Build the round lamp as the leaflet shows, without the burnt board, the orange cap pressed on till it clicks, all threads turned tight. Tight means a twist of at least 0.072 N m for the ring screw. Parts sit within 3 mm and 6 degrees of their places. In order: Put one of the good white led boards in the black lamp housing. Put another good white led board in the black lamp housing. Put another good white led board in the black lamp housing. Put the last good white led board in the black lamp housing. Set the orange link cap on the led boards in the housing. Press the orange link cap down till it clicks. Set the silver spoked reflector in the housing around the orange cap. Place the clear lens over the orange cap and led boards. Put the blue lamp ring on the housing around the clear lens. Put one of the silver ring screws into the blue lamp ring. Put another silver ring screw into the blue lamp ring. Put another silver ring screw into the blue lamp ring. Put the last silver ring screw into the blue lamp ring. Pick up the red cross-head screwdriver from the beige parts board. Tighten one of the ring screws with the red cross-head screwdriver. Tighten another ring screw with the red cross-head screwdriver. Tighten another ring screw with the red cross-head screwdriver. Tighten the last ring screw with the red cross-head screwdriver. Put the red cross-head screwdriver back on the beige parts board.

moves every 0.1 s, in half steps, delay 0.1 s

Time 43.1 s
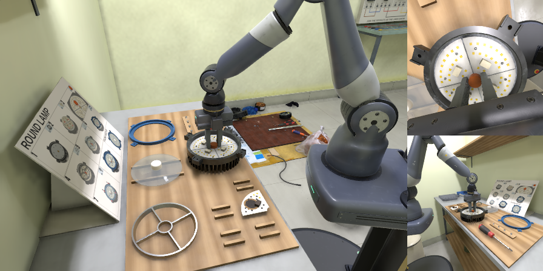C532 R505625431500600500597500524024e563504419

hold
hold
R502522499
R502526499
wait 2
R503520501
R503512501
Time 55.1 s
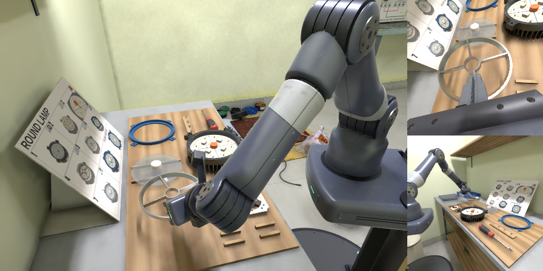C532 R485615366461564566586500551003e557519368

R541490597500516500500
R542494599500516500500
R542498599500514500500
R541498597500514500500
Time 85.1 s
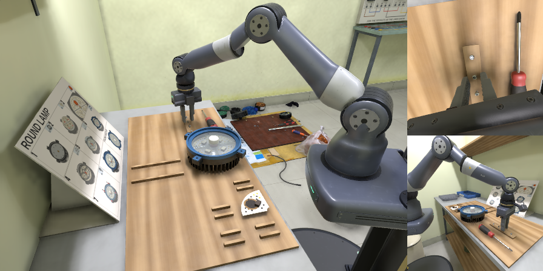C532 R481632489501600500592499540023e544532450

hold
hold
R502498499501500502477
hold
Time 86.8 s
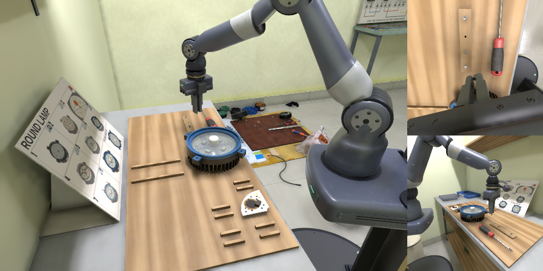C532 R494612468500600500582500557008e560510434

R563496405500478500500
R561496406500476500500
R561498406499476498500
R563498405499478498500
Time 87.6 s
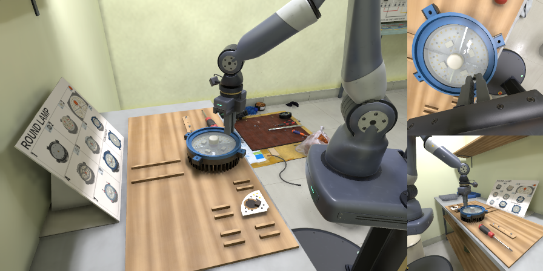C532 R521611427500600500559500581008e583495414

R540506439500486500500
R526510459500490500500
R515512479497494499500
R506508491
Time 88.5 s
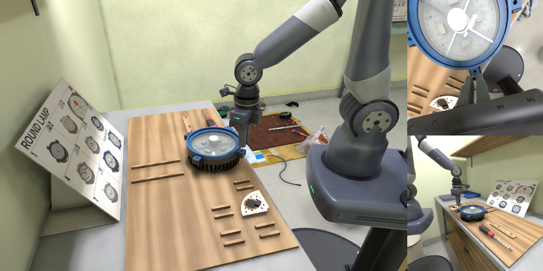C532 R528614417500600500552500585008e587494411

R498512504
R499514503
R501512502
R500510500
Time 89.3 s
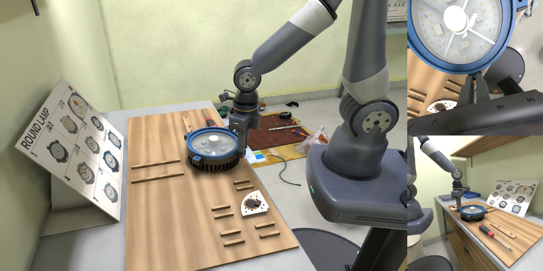C532 R527619418500600500552500585008e582495412

R500506500
hold
hold
hold
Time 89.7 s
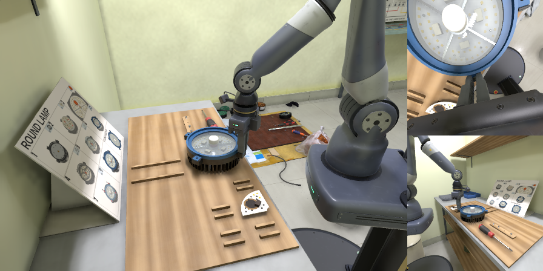C532 R527619418500600500552500585008e582495412

hold
hold
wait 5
R500500500500500500510
R500500500500500500508
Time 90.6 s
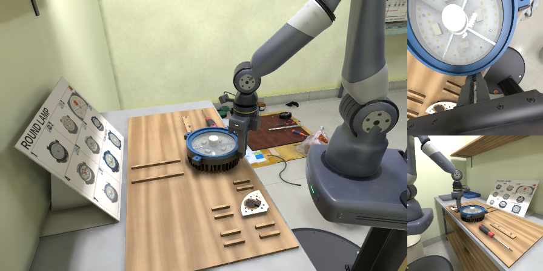C532 R527619418500600500552500585008e582496412

hold
hold
R501494502
R501480502
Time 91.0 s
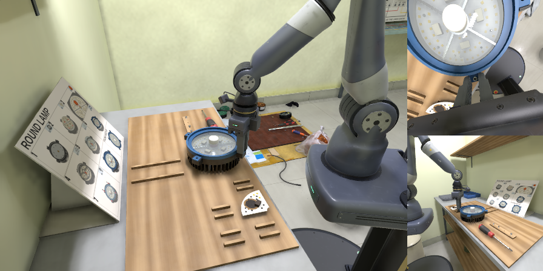C532 R527619418500600500552500586016e582495412

R495466508500504500500
R479456527500514500500
R459456555500528500507
R437472580500542500500
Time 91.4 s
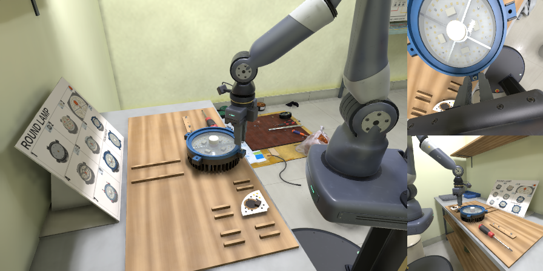C532 R522611424500600500561500579016e584495413

R425494595500550500500
R420512601500552500500
R420520601500554500500
R421524600500554500500
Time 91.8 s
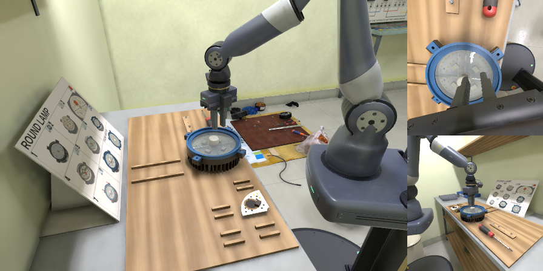C532 R505612445500600499586500550023e569501423

R425524598501550502500
R431526589501546502500
R440530576503540501500
R454532558503532501500
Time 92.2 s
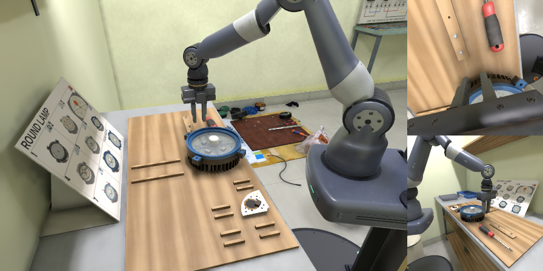C532 R490618464500600500598500518023e555513434

R468534542501524502500
R482530523
R494524509500504500500
R500512500
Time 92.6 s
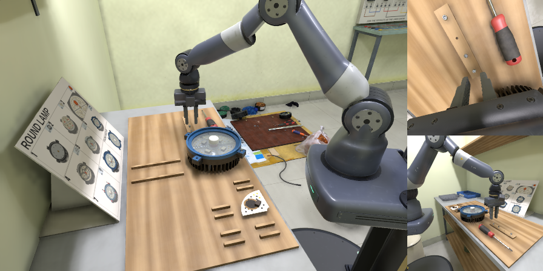C532 R485625470500600500600500507023e549519438

hold
hold
R502510499
R502522499
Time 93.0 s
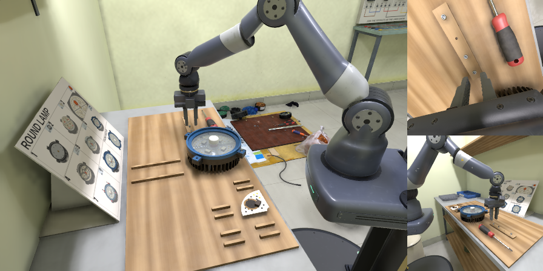C532 R485626470500600500600500506023e549520439

R502526499
R502524499
R500520500
R500516500
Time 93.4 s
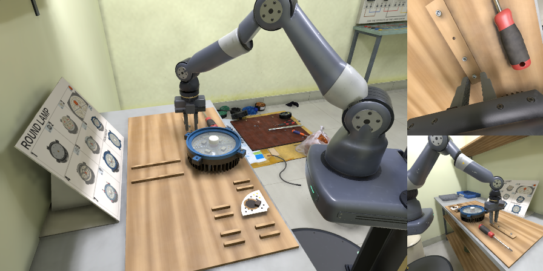C532 R485632470500600500600500507023e547522440

R502508499
hold
hold
R500498500501500502477
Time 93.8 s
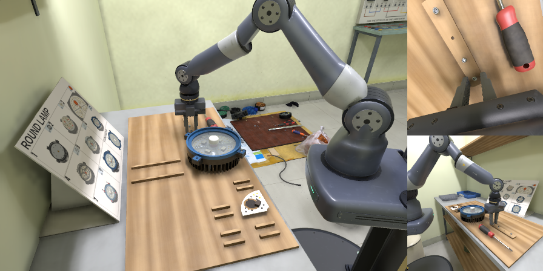C532 R485633469500600500600500507023e546523440

hold
R503498501500500500500
R503498501
hold
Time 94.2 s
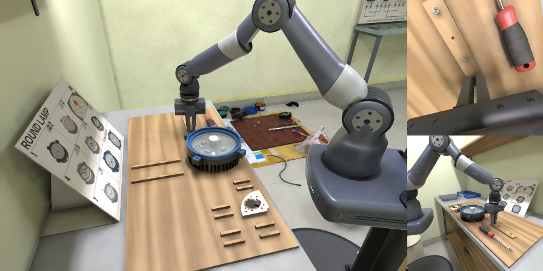C532 R485633470500600500600500507008e547523440

hold
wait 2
R502482499
R502462496
R504438488500504500500
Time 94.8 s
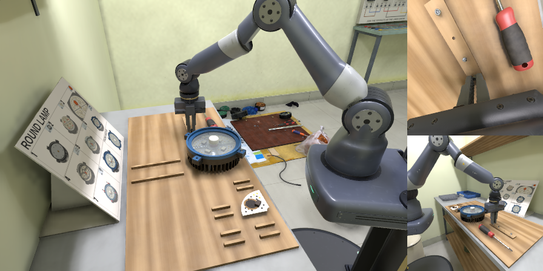C532 R485629469500600500600500507008e548521439

R505426475500508500500
R508428450500514500500
R510438427500520500500
R512456411499526498500
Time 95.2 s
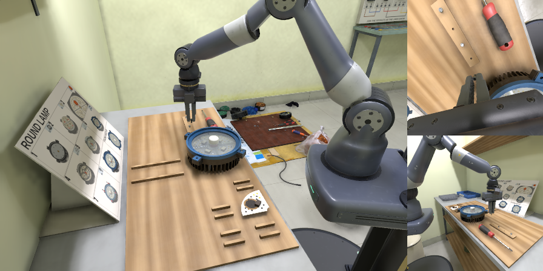C532 R486614459500600501600501496008e555512431

R512468404499528498500
R513478402500528500500
R514484399498530501500
R514488399498530501500
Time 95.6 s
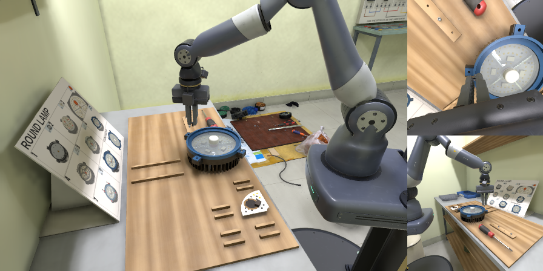C532 R489609438500600501597500475008e560506421

R513492402499528498500
R512496404499528498500
R510500411498526501500
R509510428498522501500
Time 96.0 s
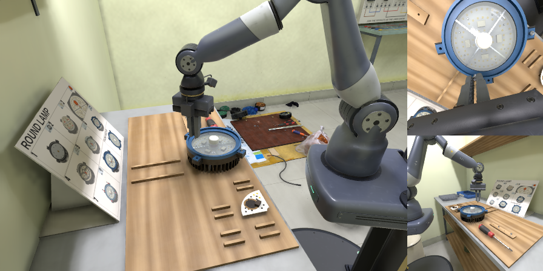C532 R491608417500600501589500455008e563503412

R509518447500516500500
R505522471500510500500
R502522489
R502514499
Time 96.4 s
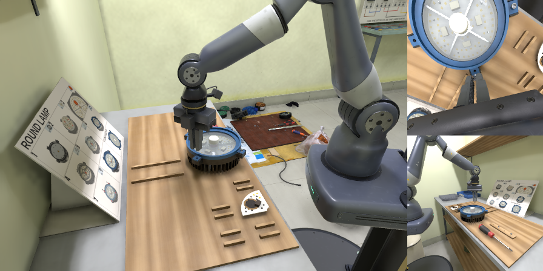C532 R492613409500600501585500448008e562504409

hold
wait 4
R502500503
hold
hold
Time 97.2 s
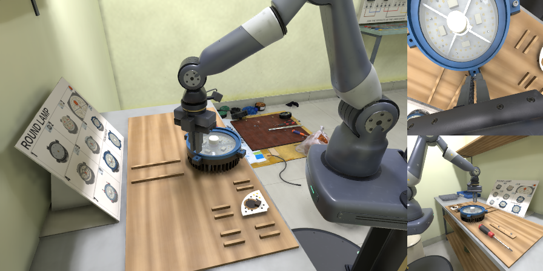C532 R492613409500600500585500448008e561504409

R501498502
hold
R500504500
R500514500
R500518500
R500514500
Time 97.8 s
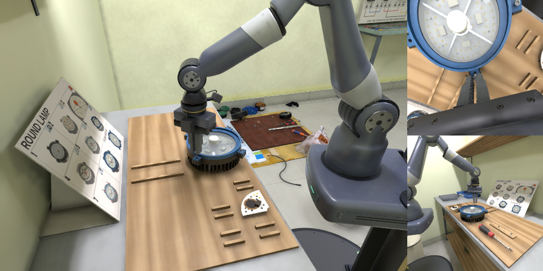C532 R492615409500600500585500448008e560505409

R501510502
R503510501
R503510501
R500508500
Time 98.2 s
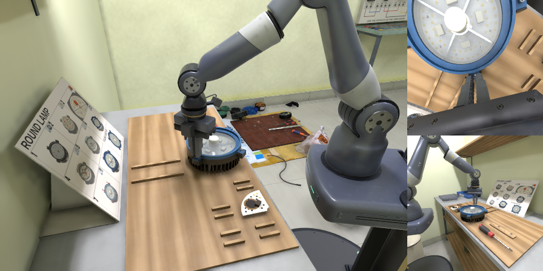C532 R492618409500600500585500448008e559506409

R501508502
R501506502
R501504502
hold
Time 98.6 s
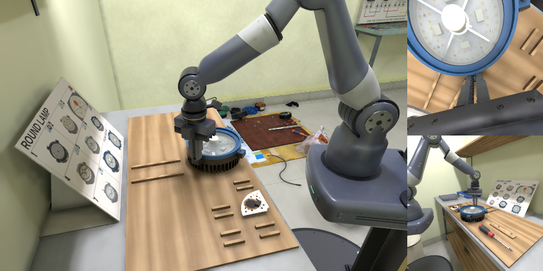C532 R492620409500600500585500448008e558507409

hold
R503500501500500500510
R503500501500500500508
hold
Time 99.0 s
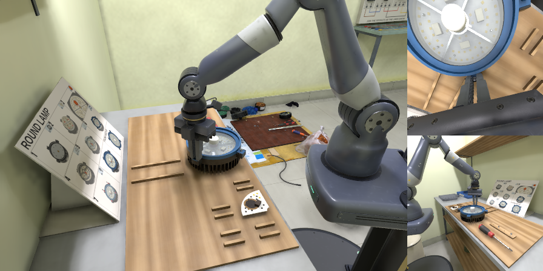C532 R492620409500600500585500448016e558507409

hold
R501490502
R502472503
R500456522500508500500
R494450554500522500500
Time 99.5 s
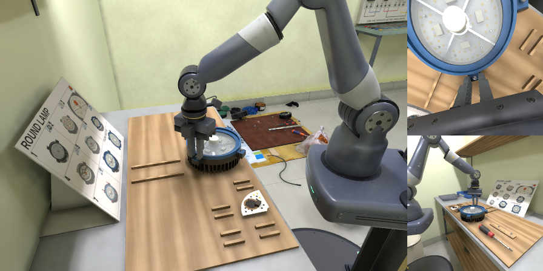C532 R492616410500600500585500448016e560505410

R489462590500534500507
R485482618498546501500
R484502631500552500500
R483514634500552500500
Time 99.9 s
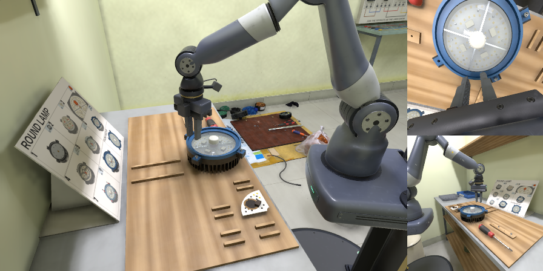C532 R489610431500600500567500426023e559506420

R485520633500552500500
R485522633500552500500
R485524626502548499500
R487526613503544501500
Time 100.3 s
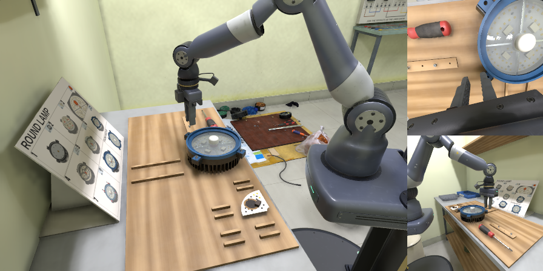C532 R485615459500600499534499406023e553515434

R488528593503536501500
R491532575500528500500
R493534549500520500500
R498530523501510502500
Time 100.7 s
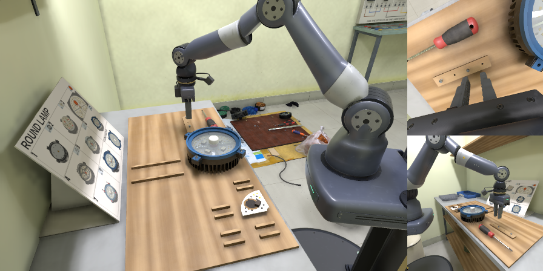C532 R482622479500600499509499400023e548523443

R502520506
hold
hold
hold
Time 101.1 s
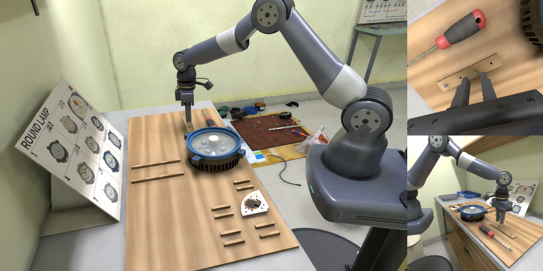C532 R482625480500600500506500400023e547525444

hold
hold
R501498497
hold
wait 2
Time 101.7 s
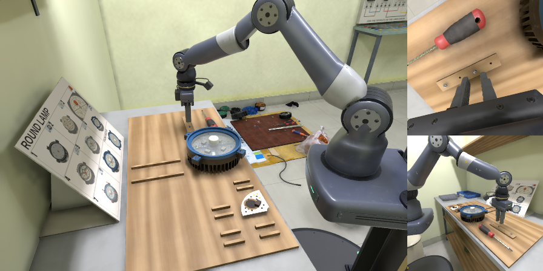C532 R482625480500600500507500400023e547525444

R503510498
R502520496
R501526497
R502524499
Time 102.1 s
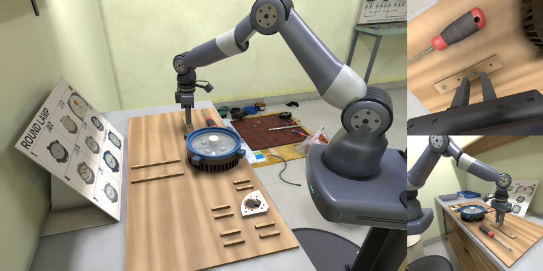C532 R482629479500600500507500400023e546526444

R502520499
R502516499
hold
hold
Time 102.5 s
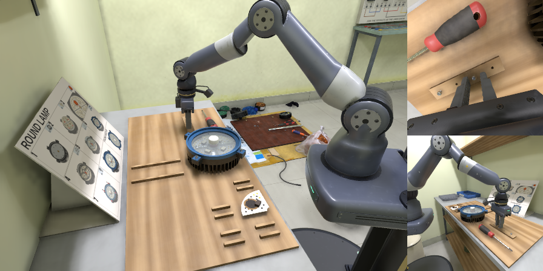C532 R482633479500600500507500400023e545528445

R501498502500500500477
hold
hold
hold
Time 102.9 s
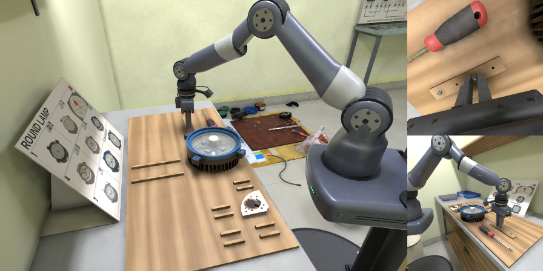C532 R482633480500600500507500400008e545528445

hold
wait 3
R502480499
R502458496500502500500
R503432486500506500500
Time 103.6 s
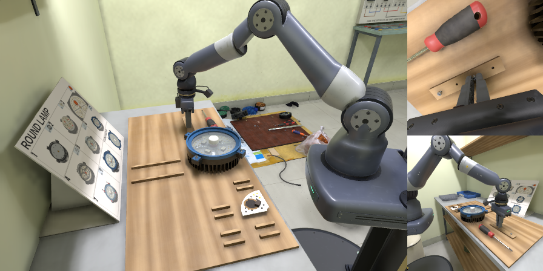C532 R482630479500600500506500400008e546526444

R503418472500514500500
R505426452500524500500
R505446433500532500500
R505466426500536500500
